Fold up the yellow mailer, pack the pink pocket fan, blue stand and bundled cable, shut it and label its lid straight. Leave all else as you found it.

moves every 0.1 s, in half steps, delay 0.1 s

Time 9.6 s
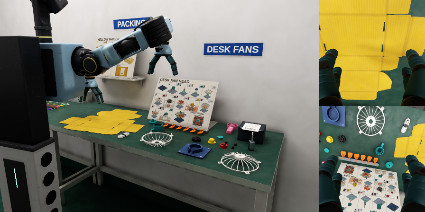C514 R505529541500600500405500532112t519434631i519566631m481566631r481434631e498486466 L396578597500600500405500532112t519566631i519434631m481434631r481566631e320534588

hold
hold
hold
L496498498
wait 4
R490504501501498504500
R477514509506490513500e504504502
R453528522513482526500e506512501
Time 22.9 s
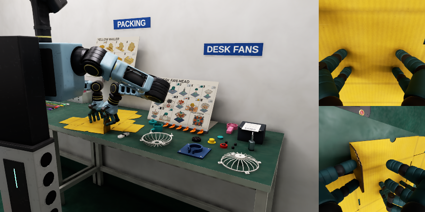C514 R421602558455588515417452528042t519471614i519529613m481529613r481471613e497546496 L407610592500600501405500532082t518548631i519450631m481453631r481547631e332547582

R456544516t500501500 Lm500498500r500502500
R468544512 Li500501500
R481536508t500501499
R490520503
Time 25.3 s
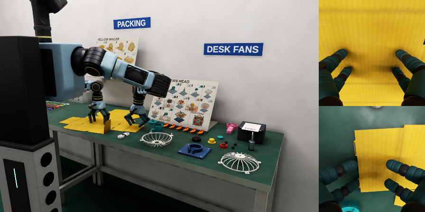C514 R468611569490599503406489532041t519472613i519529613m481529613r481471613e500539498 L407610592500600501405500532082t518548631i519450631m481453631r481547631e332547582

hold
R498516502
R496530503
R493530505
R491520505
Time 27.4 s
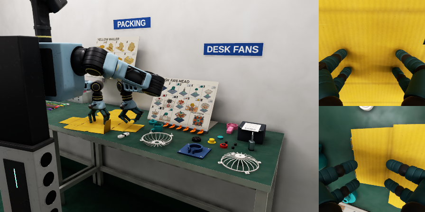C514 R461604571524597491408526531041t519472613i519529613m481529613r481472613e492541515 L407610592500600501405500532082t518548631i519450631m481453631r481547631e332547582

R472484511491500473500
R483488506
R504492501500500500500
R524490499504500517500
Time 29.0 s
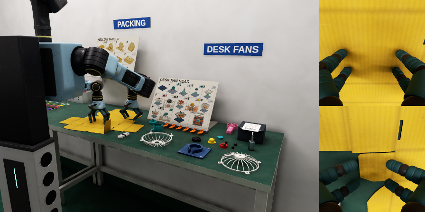C514 R455611600491600503406490532041t519472613i519529613m481529613r481472613e482545526 L407610592500600501405500532082t518548631i519450631m481453631r481547631e332547582

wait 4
R498502502
hold
hold
hold
R496516499
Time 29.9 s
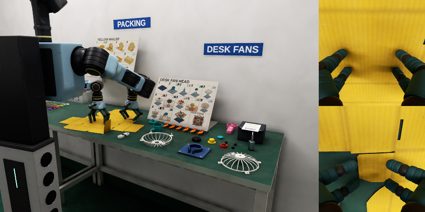C514 R455611600490599503406490532041t519472613i519529613m481529613r481472613e482546526 L407610592500600501405500532082t518548631i519450631m481453631r481547631e332547582

R494528499
R492528501
R492518503
R490506503
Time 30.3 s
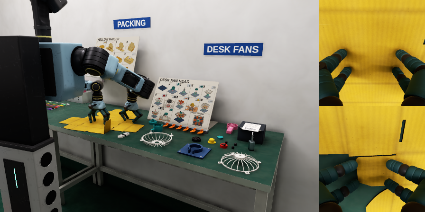C514 R454614600490599503406490532041t519472613i519529613m481529613r481472613e481547526 L407610592500600501405500532082t518548631i519450631m481453631r481547631e332547582

R490500503
hold
R492496503
R492494503500500500500
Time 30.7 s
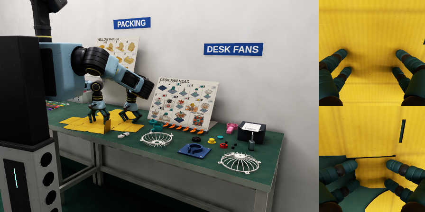C514 R454614600491600503406490532041t519471613i519529613m481529613r481471613e481547526 L407610592500600501405500532082t518548631i519450631m481453631r481547631e332547582

R492490503498500498500
R492484503497500494500
R489478505495500489500
R485472504494500485500
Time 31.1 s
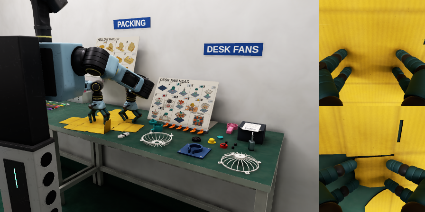C514 R454612600493600502405493532042t519471613i519529613m481529613r481471613e480546527 L407610592500600501405500532082t518548631i519450631m481453631r481547631e332547582

R481468506494500481500
R477464509493500477500
R475464509493500479500
R492472503499500496500
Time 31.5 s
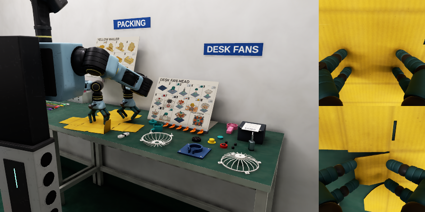C514 R452607601504600499405505532042t519471613i519529613m481529613r481471613e478544531 L407610592500600501405500532082t518548631i519450631m481453631r481547631e332547582

R513486496506500517500e529494478
R534510488512500534500r500501499
R542530485513500540500
R532542488515500540500
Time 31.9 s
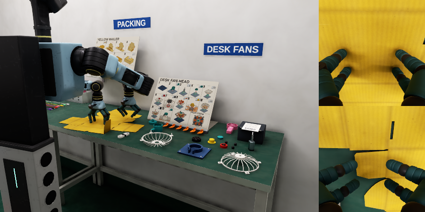C514 R455607600492600502406492532041t519472613i519529613m481529613r481472613e483544527 L407610592500600501405500532082t518548631i519450631m481453631r481547631e332547582

R519540494513500538500
R504528501512500532500
R496514503509500525500
R489506505
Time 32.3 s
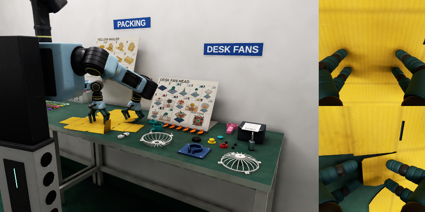C514 R456612599474596508409473531041t519472613i519529613m481529613r481472612e485547521 L407610592500600501405500532082t518548631i519450631m481453631r481547631e332547582

R485500504503500508500
R485486506503500506500
R483470506503500508500
R481456508505500511500
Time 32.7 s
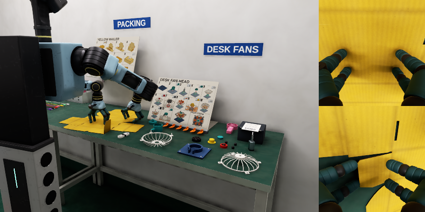C514 R455611600470595510410468530041t519472613i519529613m481529613r481472612e485547520 L407610592500600501405500532082t518548631i519450631m481453631r481547631e332547582

R473452509504500513500r500499501
R460456515504500513500
R445462519502500512500
R432472524504500515500t500499501
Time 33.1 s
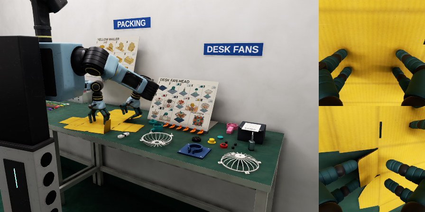C514 R450604601463592513413461530041t519472613i519529613m481529613r481471613e486547520 L407610592500600501405500532082t518548631i519450631m481453631r481547631e332547582

R426480527504500515500
R422492526506500517500
R422506526506500517500
R430524523504500513500r500501500
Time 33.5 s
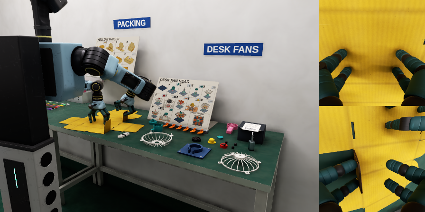C514 R438601605456588515416453528042t519471614i519529613m481529613r481471613e482549524 L407610592500600501405500532082t518548631i519450631m481453631r481547631e332547582

R441538521503500508500r500501500
R456544516t500501499r500501499
R468544512
R481536508
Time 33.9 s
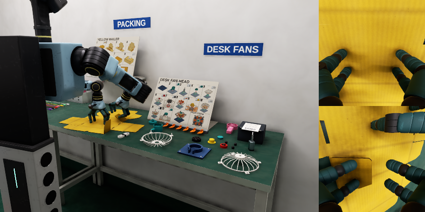C514 R430607608452587516418450528041t519471613i519529613m481529613r481472613e476552526 L407610592500600501405500532082t518548631i519450631m481453631r481547631e332547582

R490520503500500498500 L494516501
R500482500499500494500e509486507 L492502501
R506444497496500485500 L488486500
R509412489491500475500 L472472494
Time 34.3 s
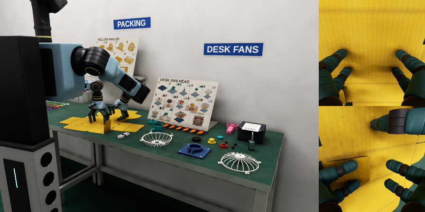C514 R429607608455588515417452528041t519472612i519529613m481529613r481472612e476551527 L407610592500600500405500532082t518549631i519450631m481452631r481547631e331547582

R507400477488500466500t500491507i500509506m500509506r500491507 L453462486499500496500t500501500i500500501m500498500r500504500
R488418456485500458500t500480518i500517517m500517517r500483518 L435462475t500501500i500499500r500502500
R470444440484500454500t500480517r500484517 L421474470499500494500t500494499i500506499m500506498r500495498
R451474425482500451500 L415482469497500496500t500488489i500511490m500513488r500488488
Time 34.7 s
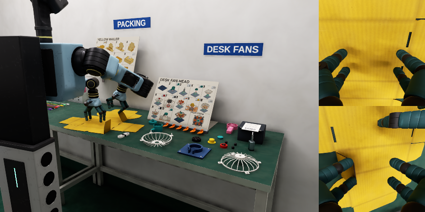C514 R429594603473596509409471531071t519455628i519542626m481542626r481458626e479544530 L399605589502600500405502532081t518548631i519451631m481451631r481549631e321546583

R442496420484500454500i500508505m500508505r500492505 L413488469497500496500t500486487i500512488m500514487r500487487
R438530417485500460500 L414488467497500496500t500486485i500516485m500515486r500485486e407484486
R440558422488500468500r500496501 L414490467497500496500t500496500i500509498m500508499r500492499
R452574435 L414488467497500496500t501499498i500504495m500504495r500496495
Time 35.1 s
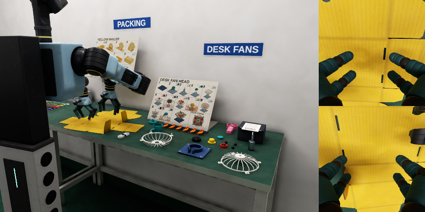C514 R421597591495600502405495532083t519450631i519549631m481549631r481451631e475544534 L385603584505600499405505532048t518532617i519467619m481468618r481533618e306544581

R468574453495500489500 L414490467497500496500t501499499i500501499m500501499r500499499
R482564471 L414492467497500496500t501491494i500511495m500511495r500489495
R490552485 L418498467499500496500t500499498i500500499m500500499r500500499
R495546491 L431518469499500496500t500495498i500510495m500511495r500490495
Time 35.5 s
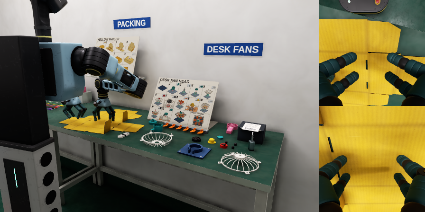C514 R417607585500600500405500532083t519450631i519550631m481550631r481450631e472548533 L372601579508600497406509532038t519528615i519473617m481474616r481527616e292540575

R497540496 L449538475t500501498i500498496m500498497r500502497
R501530496 L470550484t500497498i500503498m500503498r500497498
L485550490498500500500t500502500i500495500m500495500r500505500
L496538498t500501499i500498499m500497499r500503499
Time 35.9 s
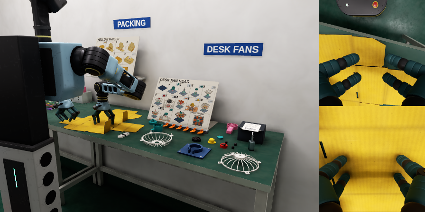C514 R416611585500600500405500532083t519450631i519549631m481549631r481450631e471549532 L366608576510599497406510532037t519527614i519474614m481475613r481526614e285540571

Rm500501500 Lm500497500
Ri500501500 Li500499499
Rt500500501 Lm500499500
Ri500501501
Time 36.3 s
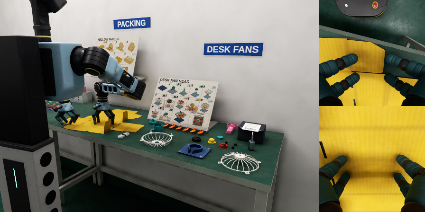C514 R416611585500600500405500532083t519450631i519549631m481549631r481450631e471549532 L365611576510599497406510532041t519528613i519471613m481472613r481529613e286541571

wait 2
Ri500502501m500502501r500501501
L504498501
hold
Ri500502500 L504500501
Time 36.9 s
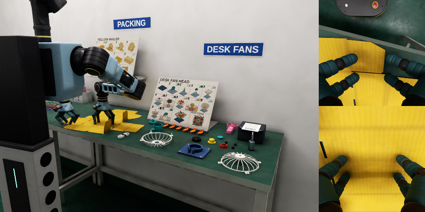C514 R416610585500600500405500532083t519450631i519549631m481550631r481450631e471549532 L366610576510599497406510532041t519528613i519471613m481471613r481529613e286541571

Rm500502500
hold
hold
Rt500499500 L502516498
Ri500502500 L504528499
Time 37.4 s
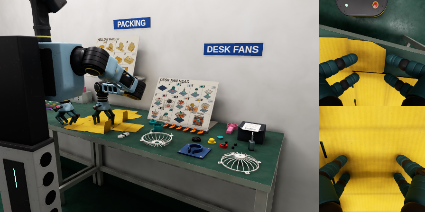C514 R416610585500600500405500532083t519450631i519550631m481550632r481450631e471549532 L366611576510599497406510532041t519528613i519471613m481471613r481529613e286541571

L506530497
Rm500503499 L508518497
Ri500503499 L511508495
Rr500501500 L508502497500498500500
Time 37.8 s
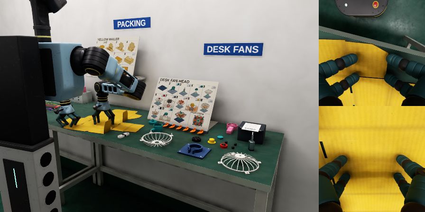C514 R416610585500600500405500532083t519450631i519550631m481550631r481450631e471549532 L367614576510599497406510532041t519529613i519471613m481471613r481529613e288543571

Rm500501500r500501500 L508500497
Rm500499500 L508498497
Rm500498500 L506494497500500502500
L506490497501500504500
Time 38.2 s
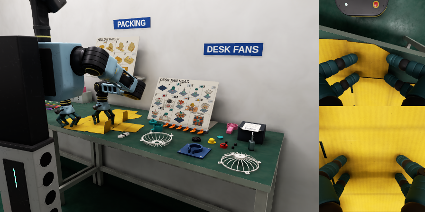C514 R416611585500600500405501532083t519450631i519549630m481552631r481449631e471549532 L367614576509600497405510531041t519529613i519471613m481471613r481529613e288543571

Ri500504501m500498501 L506484497503500508500
L508478497505500511500
Ri500505501m500497501r500502500 L513472496506500515500
R502518496 L517468494506500519500
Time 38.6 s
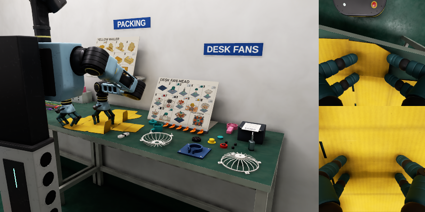C514 R416611585500600500405500532083t519450631i519549631m481552631r481449631e471549532 L368612576505600498405505531042t519529613i519471613m481471613r481529613e291544573

L521464493507500521500
L523464493507500521500
Rm500497500 L506472497501500504500r500499499
Ri500506500r500503501 L485486504494500483500
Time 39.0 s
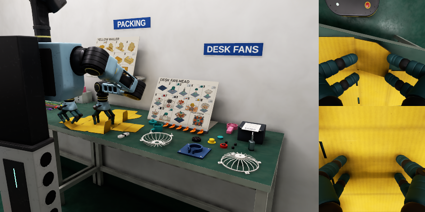C514 R416611585500600499405500532083t519450631i519549631m481551631r481449631e471549532 L370606575494600502405494531042t519530614i519471613m481471613r481529613e297545576

L466510512488500466500t500498499r500499499
L458530515487500460500t500499500
L466542512487500460500t500501500
L481540508489500462500t500501500
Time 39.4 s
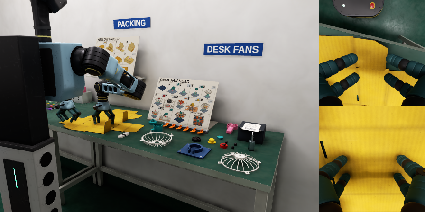C514 R416611585500600500405500532083t519450631i519550631m481549631r481450631e471549532 L366608576510599496406511531040t519528613i519471613m481471613r481528612e284540570

Rm500500501 L496528501490500468500
Rm500501500 L504516499491500475500
Ri500506499 L510506497494500483500
L513500496
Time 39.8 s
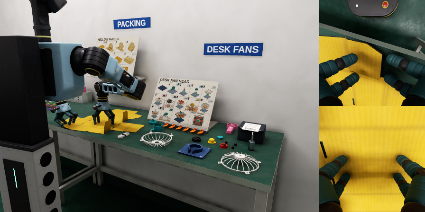C514 R416610585500600500405500532083t519450631i519550632m481549631r481450631e471549532 L365612576527596491409528530041t519529613i519471613m481471613r481528612e279538565

L515484496499500492500
Rm500502500 L515468496497500492500
Ri500501500 L519456494497500490500
Ri500499500 L525452491495500489500r500501501
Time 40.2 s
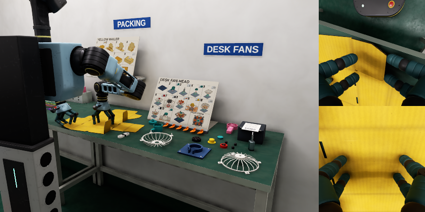C514 R416611585501600500405500532089t519450631i519555631m481548631r481449631e471549532 L367610576531594490410533530041t519529613i519471613m481471613r481528612e278537565

Ri500498500m500503500 L540456487496500487500
Ri500497500m500504501 L553460483496500487500
Ri500497500 L568470476494500485500e527514522
Ri500497500 L576480474494500485500
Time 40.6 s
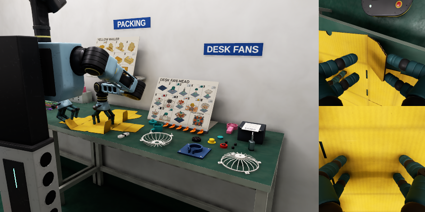C514 R416611585501600500405500532087t519449631i519553631m481548631r481449631e471550532 L373603574537592488413539529041t519529613i519471613m481471613r481529613e280538567

Rm500505501 L578494472494500483500
L576508474494500483500
Rr500503500 L568524476496500485500
Rm500505500 L559536479497500492500
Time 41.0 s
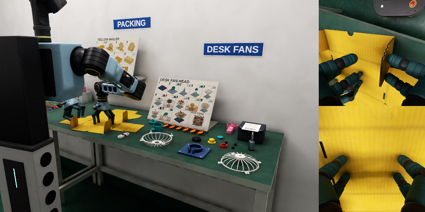C514 R416610585500600501405500532085t519450631i519551631m481549632r481450631e471550532 L385602570545588485416547528041t519529613i519471613m481471613r481529613e286543570

L544544484
L530544490
Rm500506499 L517536494
L508520497r500499499
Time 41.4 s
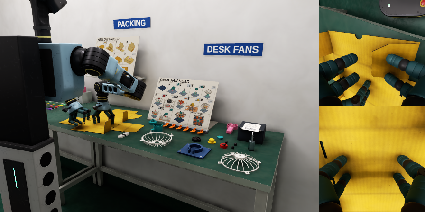C514 R416610585500600500405500532084t519450631i519551631m481549632r481451631e471550532 L392608568547587484418550527041t519528613i519471613m481471613r481529613e291548571

L500484500502500502500
Rm500506500r500501501 L494448501501500504500
L486414502496500498500
Rm500507500 L478398497490500487500
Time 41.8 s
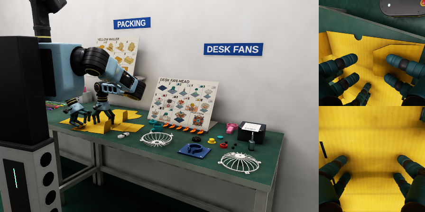C514 R416611585500600500405500532085t519450631i519551631m481549631r481451631e471550532 L392605567546587485417549527041t519528613i519471613m481471613r481528612e290546571

L472408482479498479500
Rr500501500 L468428464469498474500
Rr500500501 L467452447463496475500
Rr500499500 L466474439459496476500
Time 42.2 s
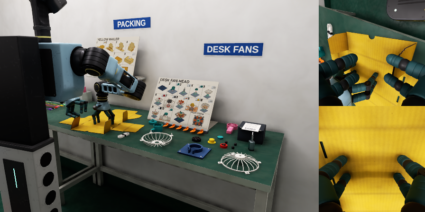C514 R416611585501600501405500532084t519450631i519551631m481549631r481451631e471550532 L387592564555580476422560521041t519528613i519471613m481471613r481528612e281539567

L468508437460496481500
Rm500508499 L471540440464496483500
L480566455475498489500
L488576470
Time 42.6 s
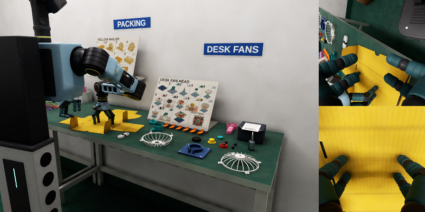C514 R416611585501600501405500532085t519450631i519551631m481550631r481451631e471550532 L383592554564567463429570506041t519528613i519471613m481471613r481528612e275538561

Ri500499501 L497560494
L505534511
Rm500501500 L509500523
Rm500496500 L512474532
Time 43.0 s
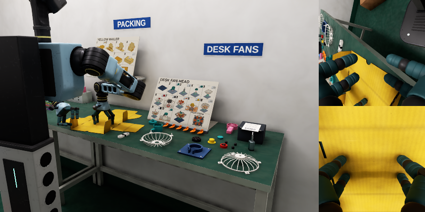C514 R416611585500600500405500532085t519449631i519550631m481556630r481450631e471550533 L382601553565564460431572503041t519528613i519471613m481471613r481528612e276541561

Rm500494500 L515458538
L516452544r500501501e511486522
L521452553
Rt500501500 L522456561
